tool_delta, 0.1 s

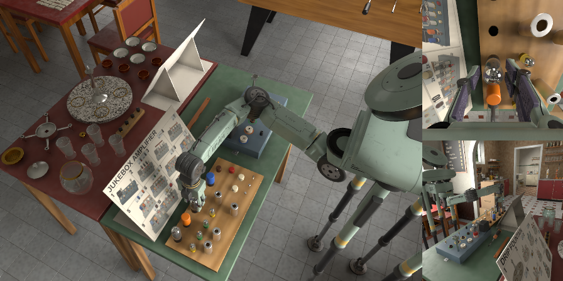R -85 1121 573, -1 100 0, 89 1 -46, 46. Base. Camera 1189, -1 79 61, 100 2 0

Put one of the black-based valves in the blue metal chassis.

R500500506500500500473 B500500500
